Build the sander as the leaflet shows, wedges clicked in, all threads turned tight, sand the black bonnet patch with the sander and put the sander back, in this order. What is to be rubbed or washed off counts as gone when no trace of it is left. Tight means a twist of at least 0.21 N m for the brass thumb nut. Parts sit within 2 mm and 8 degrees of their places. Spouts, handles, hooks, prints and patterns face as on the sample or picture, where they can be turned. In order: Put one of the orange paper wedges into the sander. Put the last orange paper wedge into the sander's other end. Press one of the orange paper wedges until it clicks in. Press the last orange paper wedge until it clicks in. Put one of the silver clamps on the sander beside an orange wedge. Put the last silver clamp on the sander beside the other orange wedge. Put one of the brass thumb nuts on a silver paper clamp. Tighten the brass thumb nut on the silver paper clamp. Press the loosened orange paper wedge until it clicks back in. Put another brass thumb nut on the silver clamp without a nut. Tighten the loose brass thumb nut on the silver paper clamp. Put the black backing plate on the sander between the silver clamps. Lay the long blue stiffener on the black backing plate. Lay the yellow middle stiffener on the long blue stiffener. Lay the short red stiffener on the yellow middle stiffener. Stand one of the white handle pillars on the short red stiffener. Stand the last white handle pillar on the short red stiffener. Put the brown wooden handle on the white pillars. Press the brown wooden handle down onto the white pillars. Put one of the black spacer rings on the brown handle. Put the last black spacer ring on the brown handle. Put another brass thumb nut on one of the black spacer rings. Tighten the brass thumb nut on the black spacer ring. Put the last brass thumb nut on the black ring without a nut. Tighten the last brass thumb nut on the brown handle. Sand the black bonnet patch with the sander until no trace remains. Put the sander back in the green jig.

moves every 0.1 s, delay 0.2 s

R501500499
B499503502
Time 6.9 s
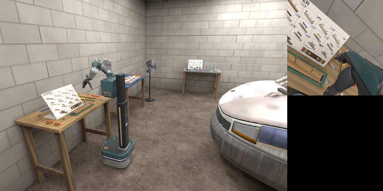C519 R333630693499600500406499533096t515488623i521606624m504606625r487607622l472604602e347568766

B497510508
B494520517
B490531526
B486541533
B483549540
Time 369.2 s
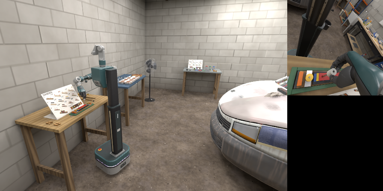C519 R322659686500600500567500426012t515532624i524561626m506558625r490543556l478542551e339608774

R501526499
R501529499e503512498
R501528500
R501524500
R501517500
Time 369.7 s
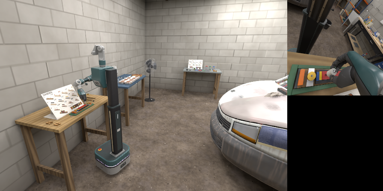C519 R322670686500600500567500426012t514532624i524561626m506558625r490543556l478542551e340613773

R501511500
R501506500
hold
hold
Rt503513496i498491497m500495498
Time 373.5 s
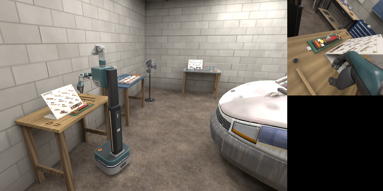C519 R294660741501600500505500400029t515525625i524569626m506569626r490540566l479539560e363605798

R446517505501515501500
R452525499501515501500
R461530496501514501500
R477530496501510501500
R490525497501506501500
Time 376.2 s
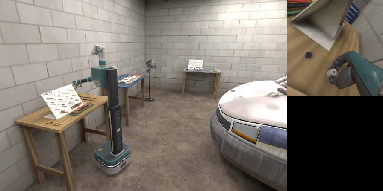C519 R261685746500600500469500405020t515529625i524563626m506564626r490540566l479539560e343616775

Rm500494500
Rt501508498i499494498m500498498
Rt502516496i498491498m500497497r500500498l500500498
Rt501517496i498491498m500497497r500500497l501500497
Ri498490497m500496498r500500497
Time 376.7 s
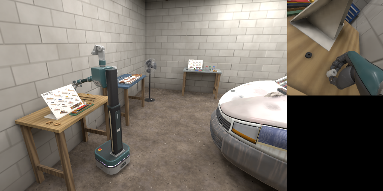C519 R261685746500600500469500405015t515528624i524559626m506558626r490540566l479539560e343616775

Rt502514496m499495498r500500497l501500497
Rr500500497
Rr500500497l500500498
Rm500495498r500500497l500500498
hold
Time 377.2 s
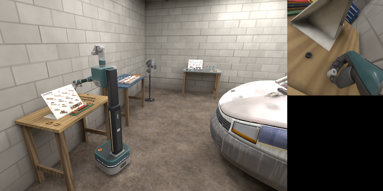C519 R261685746500600500469500405013t514531624i525559626m506559625r490540561l479539555e343616775

R501498499r500501498l500501498
R501489499500498500500
R501478499500496500500
R504465499500491501500r499501499l500501499
R510459500500486500500
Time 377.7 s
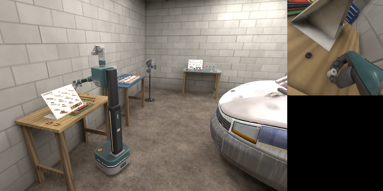C519 R261684746500600500470500405013t514531624i525559626m506559625r490541558l479540552e343615776

R523460503500482500500e506480517
R535466505500481500500t503515496i497489496r500501499l500501499e515483525
R543472507500481500500t503517495i497488496m500494498e522487529
R545474508500481500500t503518494r500501499e524489527
R546476507500481499500t503519494i497487495m500493497r500501499e523490524
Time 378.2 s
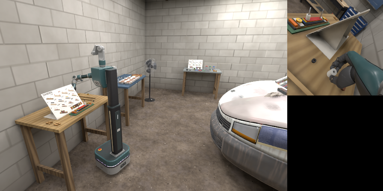C519 R269666747500600500493500400013t514531624i525559626m506559625r490542557l478541551e346607784

R546476506500482499500e523490522
R544478506500482499500e522492519
R540480506499484499500e519492516
R531484504499487499500e515492512
R521489502500491499500e509495507
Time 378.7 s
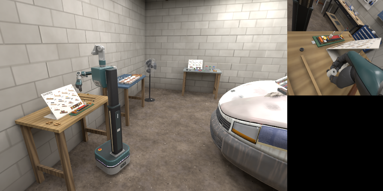C519 R291654751499600500525501403013t514531624i524559626m507558625r490543556l478542551e359601797

R511494500e504498503
hold
hold
hold
hold
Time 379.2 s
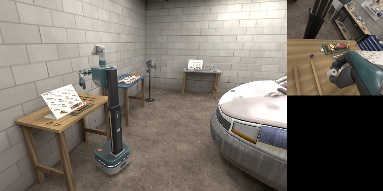C519 R300649753500600500537500407013t514531624i524559626m507558625r490543556l478542551e364599800

R501500498500499500500
R500500498
hold
hold
hold
B499501501
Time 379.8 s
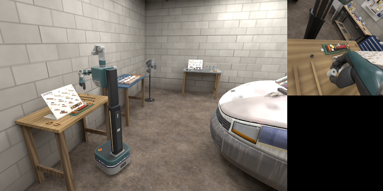C519 R300649753500600500538500408013t514531624i524559626m507558625r490543556l478542551e363599800

B494504505
B485510514
R501499496 B473517525
B461524535
B452530543
B445534548
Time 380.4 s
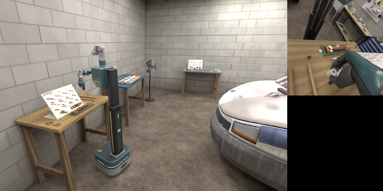C519 R300650745500600499541499409013t514531624i524559626m507558625r490543556l478542551e362599793

B442536552
B441536553
B443534551
B447532547
B454528542
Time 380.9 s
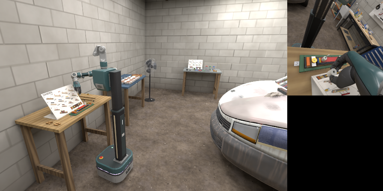C519 R304649698500600500556500417013t514531624i524559626m507558625r490543556l478542551e357599757

B462523535
B473517525
B485510514
hold
hold
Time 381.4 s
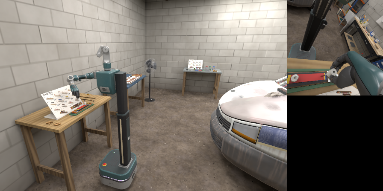C519 R314649661500600500567500425013t514531624i524559626m507558625r490543556l478542551e357599728

hold
hold
hold
hold
hold
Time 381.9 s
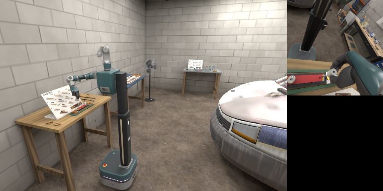C519 R314650661500600500567500426013t514531624i524559626m507558625r490543556l478542551e357599726

hold
hold
hold
R500506499
R499511499500501500500
